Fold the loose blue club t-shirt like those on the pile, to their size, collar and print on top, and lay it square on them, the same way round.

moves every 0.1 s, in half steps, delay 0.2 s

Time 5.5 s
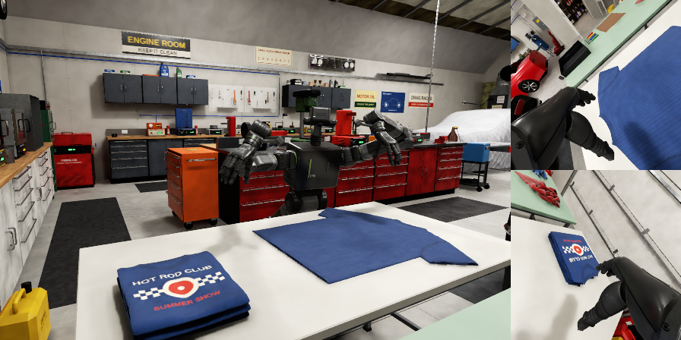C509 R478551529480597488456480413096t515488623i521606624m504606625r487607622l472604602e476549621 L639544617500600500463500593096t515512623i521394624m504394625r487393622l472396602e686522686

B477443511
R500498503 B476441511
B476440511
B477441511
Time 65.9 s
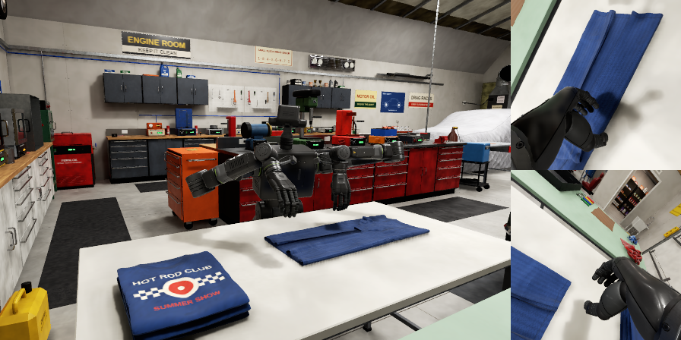C509 R525575515505600491546490412044t515517624i521576625m504576625r488577621l473579609e443561564 L584589597501592540503460591051t515486624i521420625m504420625r487420622l472417609e659535629

L473488487485528503500
L475488486484528505500
L475490486482528506500
L475490486480528507500
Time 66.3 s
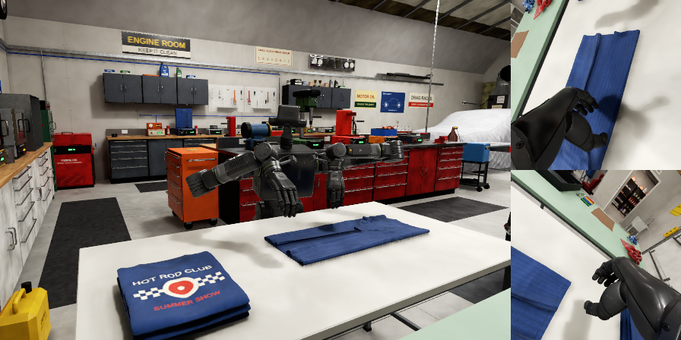C509 R525575515505600491546490412044t515517624i521576625m504576625r488577621l473579609e443561564 L578586593508596528525471593051t515486624i521420625m504420625r487420622l472417609e657535626

L477492485480528510500e505506506
L478494487480526510500e509510508
L487496492488518507500
hold
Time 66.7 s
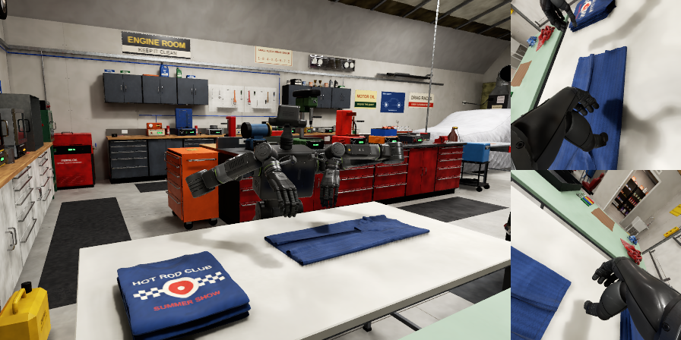C509 R525575515505600491546490412044t515517624i521576625m504576625r488577621l473579609e443561564 L573585589507599513545486588051t515486624i521420625m504420625r487420622l472417609e657536626

hold
hold
hold
hold
hold
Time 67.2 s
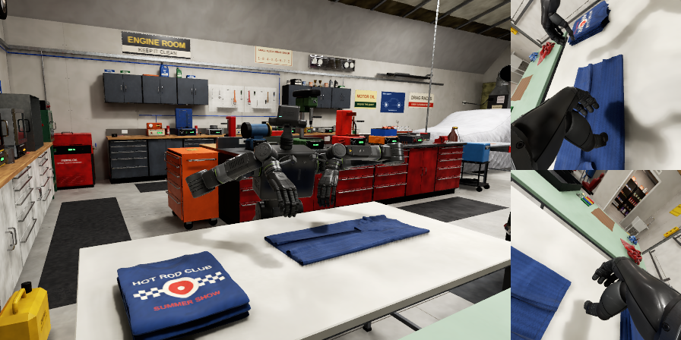C509 R525575515505600491546490412044t515517624i521576625m504576625r488577621l473579609e443561564 L572585588505599509550490586051t515486624i521420625m504420625r487420622l472417609e658537627

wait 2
B499496504
B496485514
B492470527
B490457538
B488450543
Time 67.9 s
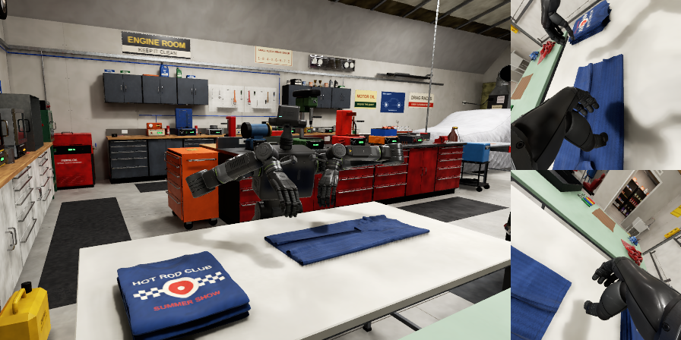C509 R526575515504600492549491413044t515517624i521576625m504576625r488577621l473579609e440561561 L571585589504600509547490588051t515486624i521420625m504420625r487420622l472417609e653537632

B488450543
B490457538
B493470527
B497487513
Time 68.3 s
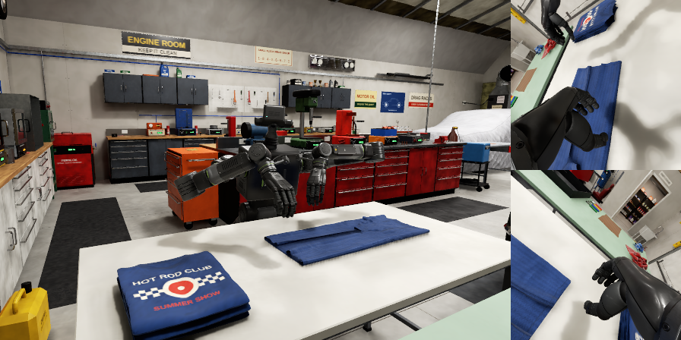C509 R521575514506600492559490420044t515517624i521576625m504576625r488577621l473579609e433561548 L557584592504599509536490593051t515486624i521420625m504420625r487420622l472417609e635537645

hold
hold
hold
hold
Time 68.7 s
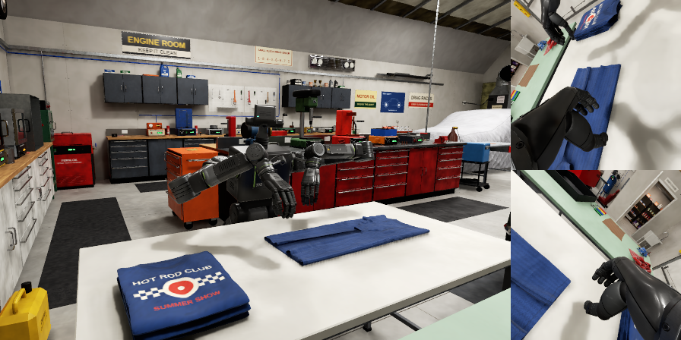C509 R523575513506600492562490422044t515517624i521576625m504576625r488577621l473579609e433561545 L555585593503599510532490594051t515486624i521420625m504420625r487420622l472417609e632538649

hold
hold
hold
hold
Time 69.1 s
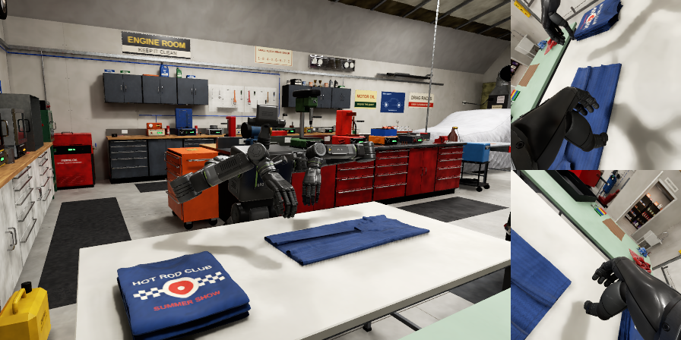C509 R522575513506600492562490422044t515517624i521576625m504576625r488577621l473579609e432561546 L554585593503599510532490594051t515486624i521420625m504420625r487420622l472417609e632537648

hold
R501500504502500499500
R507504510506500495500
R515510517511500492500
